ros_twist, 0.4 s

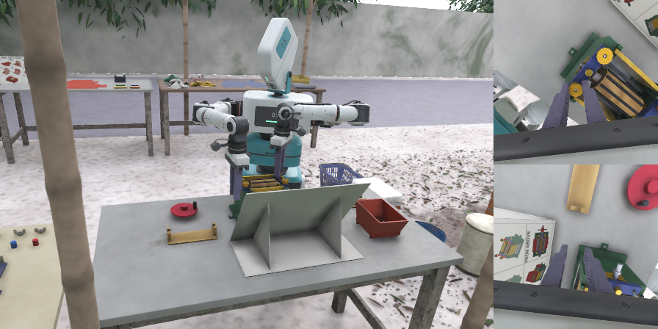R 600 -139 157, 0 0 -100, -91 -42 0, 32. L 393 20 167, 0 0 -100, 93 -38 0, 24. Base. Camera 1764 -42 748, -93 -5 -37, -7 100 5

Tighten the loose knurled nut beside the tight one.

right_twist: {linear: {x: 0.000, y: 0.000, z: 0.000}, angular: {x: 0.00, y: 0.00, z: 0.00}}
right_gripper: {position: 0.031}
left_twist: {linear: {x: 0.000, y: 0.000, z: -0.001}, angular: {x: -0.01, y: 0.00, z: -2.22}}
left_gripper: {position: 0.000}
cmd_vel: {linear: {x: 0.000, y: 0.000}, angular: {z: 0.000}}
